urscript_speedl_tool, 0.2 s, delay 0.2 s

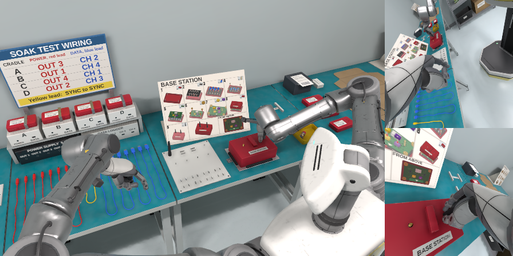R 296 916 1014, 0 100 1, 37 -1 93, 9, tips 16 35 134, 26 61 135, 7 60 135, -11 47 60. L -224 767 598, -12 99 -8, -80 -14 -59, 0, tips 27 -85 102, 31 -119 131, 6 -44 70, -11 -41 63. Base. Camera 998, -1 65 76, 100 1 0

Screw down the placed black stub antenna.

speedl(in_tool([-0.003, -0.002, 0.001, 0.00, 0.01, -2.03]), a=5) # right
rq_move(212) # right
set_thumb([-0.005, -0.016, 0.000]) # right
set_index([0.000, 0.015, -0.001]) # right
set_middle([0.000, 0.019, -0.002]) # right
set_ring([0.000, 0.000, 0.000]) # right
speedl(in_tool([0.002, -0.002, -0.002, 0.00, 0.00, 0.00]), a=5) # left
rq_move(255) # left
set_thumb([0.000, 0.000, 0.000]) # left
set_index([0.000, 0.000, 0.000]) # left
set_middle([0.000, 0.000, 0.000]) # left
set_ring([0.000, 0.000, 0.000]) # left
set_base([0.000, 0.000, 0.00])
